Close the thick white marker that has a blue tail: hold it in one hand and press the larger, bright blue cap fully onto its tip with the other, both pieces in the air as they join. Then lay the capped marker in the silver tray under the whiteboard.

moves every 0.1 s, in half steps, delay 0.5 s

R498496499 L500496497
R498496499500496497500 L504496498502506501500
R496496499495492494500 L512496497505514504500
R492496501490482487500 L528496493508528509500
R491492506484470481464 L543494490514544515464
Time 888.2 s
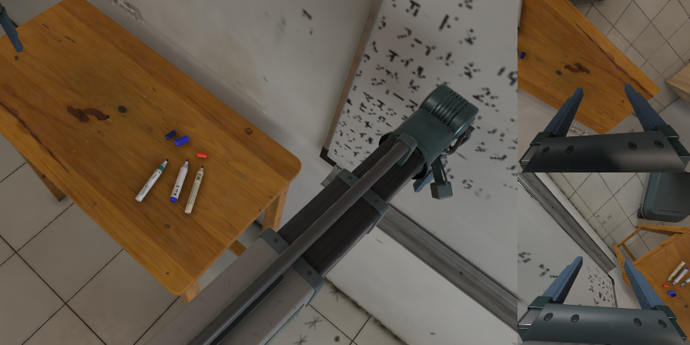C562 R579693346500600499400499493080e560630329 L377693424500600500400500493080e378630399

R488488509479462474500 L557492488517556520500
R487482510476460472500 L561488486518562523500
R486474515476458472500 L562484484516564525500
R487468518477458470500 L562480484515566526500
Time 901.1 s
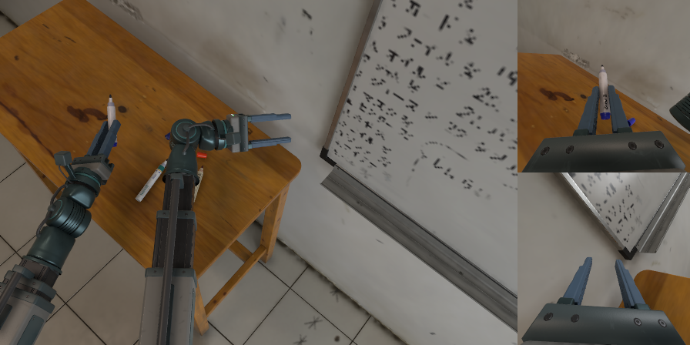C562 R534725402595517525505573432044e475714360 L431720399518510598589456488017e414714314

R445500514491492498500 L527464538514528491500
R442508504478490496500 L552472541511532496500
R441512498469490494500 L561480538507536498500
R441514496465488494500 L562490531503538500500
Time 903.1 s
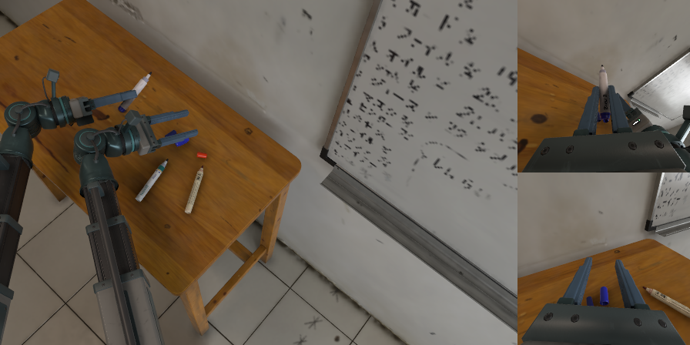C562 R476734408582531548546516412044e434714354 L444724421590516541538426444017e388714369

L494508498
R501496498500500500500 L498500499499502502500
hold
hold
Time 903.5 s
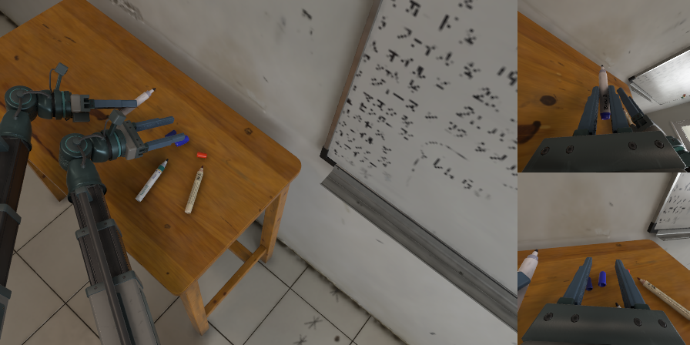C562 R469736406580534549552501415044e429714351 L442734420592531524539420455017e385714379

hold
hold
hold
L501496496
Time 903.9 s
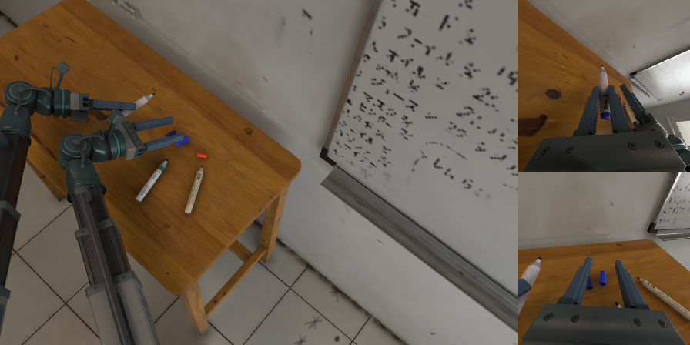C562 R469736406580535549552500415044e428714351 L441736420592535519540418458017e384714382

R503496500
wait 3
R501502498499500502497
R506508499496500505500
R510518503494500508500 L501496498
R513528502492502514497
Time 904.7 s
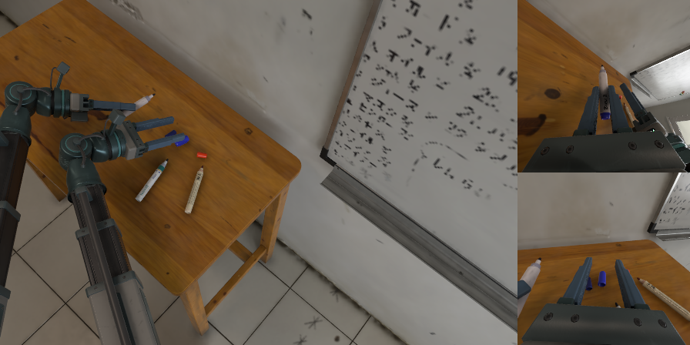C562 R469736406580534549552500415044e429714351 L441736420592534519540418458017e384714382

R513536502490502517497
R512538501488500519500
R509538502488500519497
R504534501491500518500
R500524500493500512497
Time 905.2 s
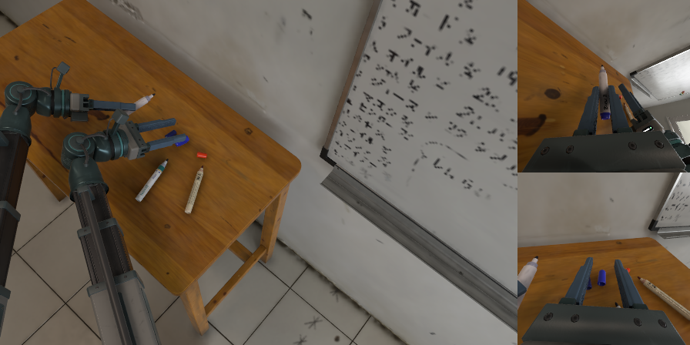C562 R470738406579538548552500415041e430714352 L441736420592534519540418458017e384714382

R501514498496500509500
R500506497496500505497
R500500497499500502500
hold
